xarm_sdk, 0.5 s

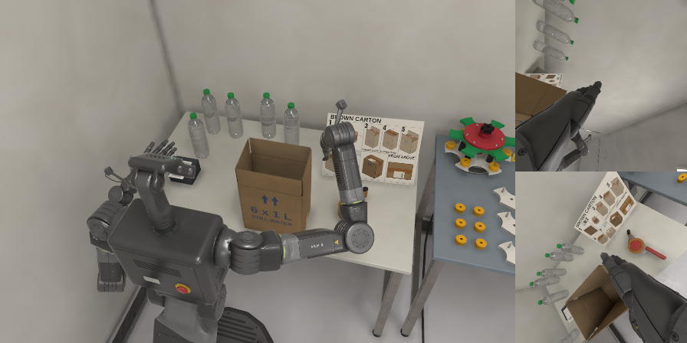R 487 -289 1257, 27 88 -39, 51 -47 -72, 30, tips 56 104 74, 27 144 96, 4 153 102, -17 145 98, -40 122 85. L 347 252 1219, 12 -48 87, -92 27 27, 29, tips 56 -104 74, 26 -141 100, 4 -154 102, -18 -145 97, -40 -123 85. Base. Camera -554 -508 2228, 64 25 -73, 30 -95 -7
right.set_servo_cartesian([487.3, -288.5, 1257.1, -118.2, -35.0, 0.0])
right.set_gripper_position(261)
right.move_thumb(55.8, 104.1, 74.1)
right.move_index(26.8, 143.9, 96.4)
right.move_middle(4.2, 153.3, 101.9)
right.move_ring(-17.4, 144.8, 97.5)
right.move_little(-39.9, 122.2, 85.1)
left.set_servo_cartesian([347.2, 251.9, 1219.5, 17.5, -24.4, 66.3])
left.set_gripper_position(254)
left.move_thumb(55.7, -103.7, 74.3)
left.move_index(26.1, -140.9, 100.3)
left.move_middle(4.5, -153.8, 101.7)
left.move_ring(-18.1, -145.4, 96.9)
left.move_little(-40.4, -123.0, 85.0)
base.move(0.0, 0.0, 0.0)

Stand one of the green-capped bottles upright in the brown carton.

right.set_servo_cartesian([485.8, -286.1, 1258.2, -118.3, -35.1, 0.1])
right.set_gripper_position(258)
right.move_thumb(55.7, 104.4, 74.2)
right.move_index(26.8, 143.8, 96.6)
right.move_middle(4.3, 153.2, 102.0)
right.move_ring(-17.7, 144.1, 98.2)
right.move_little(-40.0, 122.2, 85.0)
left.set_servo_cartesian([345.3, 253.9, 1219.2, 17.4, -24.3, 66.3])
left.set_gripper_position(252)
left.move_thumb(55.0, -103.7, 74.3)
left.move_index(26.3, -143.3, 97.1)
left.move_middle(4.5, -153.7, 101.9)
left.move_ring(-18.1, -145.3, 97.0)
left.move_little(-39.6, -122.6, 85.4)
base.move(18.0, -27.1, 5.0)
